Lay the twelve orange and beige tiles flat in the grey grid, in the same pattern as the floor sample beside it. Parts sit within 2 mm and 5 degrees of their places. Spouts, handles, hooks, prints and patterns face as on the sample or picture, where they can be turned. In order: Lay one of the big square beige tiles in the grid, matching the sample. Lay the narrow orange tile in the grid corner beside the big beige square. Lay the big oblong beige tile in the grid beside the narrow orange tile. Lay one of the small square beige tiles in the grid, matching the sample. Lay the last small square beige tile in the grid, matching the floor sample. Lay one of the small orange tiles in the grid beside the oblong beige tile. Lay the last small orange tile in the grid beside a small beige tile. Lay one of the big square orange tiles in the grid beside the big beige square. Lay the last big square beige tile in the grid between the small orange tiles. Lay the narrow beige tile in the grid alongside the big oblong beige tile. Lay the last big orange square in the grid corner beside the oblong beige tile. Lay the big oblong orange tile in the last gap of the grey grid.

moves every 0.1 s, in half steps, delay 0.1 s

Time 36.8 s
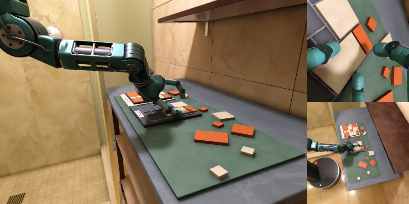C519 R519555405573562528560460430057t500462652i531518652m468518652e424496370

hold
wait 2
R500498500
R500494500
R500484497
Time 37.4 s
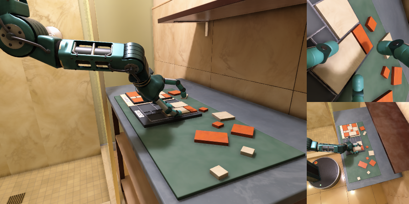C519 R519555405573562528560460430061t500461652i533519652m466520652e424496370

R500470494
R500470494
hold
hold
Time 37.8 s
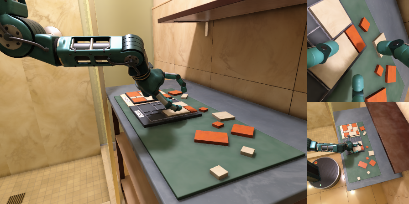C519 R519550404573562528560460430061t500461652i533519652m466520652e423496369

R500500500
hold
R500500494500506500500t500505500i496497500m505497500
R502500484501514501500t500511500i491495500m510494500
R505500473501524501500t500512500i490494500m510494500
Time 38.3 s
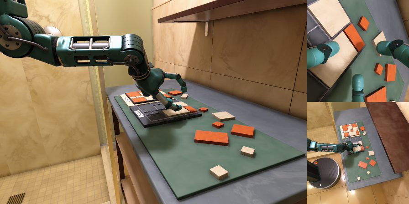C519 R519550403574562526558461429057t500463652i532518652m468518652e422496369

R509500458500532500500t500512500i490494500m510494500
R510502444500538500500t500502499i497498499m504498499
R512502431500540500500t500508497i490494496m511494496
R513504427500540500500t500503500i497498500m503498500
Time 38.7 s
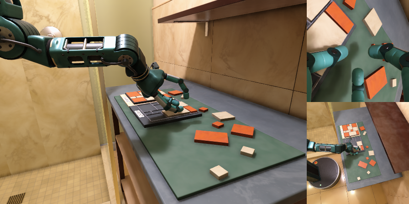C519 R521550393577563509540462417034t500475652i522513652m478513652e419497369

R515504425500540500500t500505499i494497498m506497498
R515506425500540500500t500497502i503502502m498501502
R515504425500540500500t500501500i499499500m502499500
R516504424500540500500t500507497i491495496m509495496
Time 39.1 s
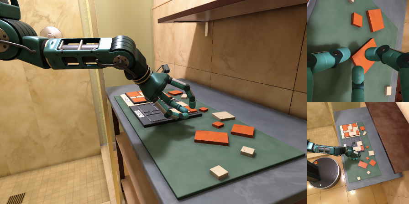C519 R524551377577563486515462409026t500478652i518510651m483510651e418497368

R516506424499540501500t500501500i499499500m501499500
R516506424499540501500i503502502m496502502
R516506427500540500500
R515506425501540501500
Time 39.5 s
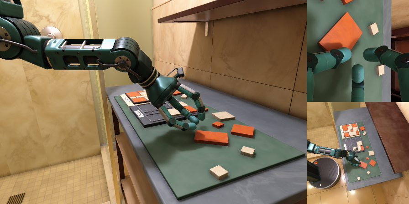C519 R527552360569563465489462408023t500479651i517510651m484509652e420497367

R515508425501538501500t500499501
R517508425500540500500
R517510425500540500500
R516510430499540501500
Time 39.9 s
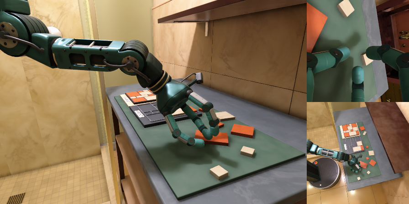C519 R530554344556564448464462415027t500478652i519511652m481511653e426495365

R513512438499538501500
R511512454500534500500
R506512469500528500500
R505508485500518500500
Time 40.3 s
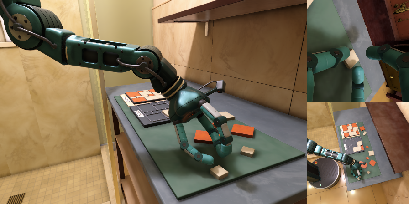C519 R533557332541564435443462427028t500478653i519511652m481511653e436492364

R502504496
hold
hold
hold
R496502496
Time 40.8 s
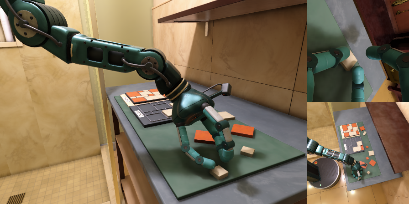C519 R533558331537564433439462430028t500478653i519511652m481511653e439491364

R493504493
R494512494
R497516497
R500512500
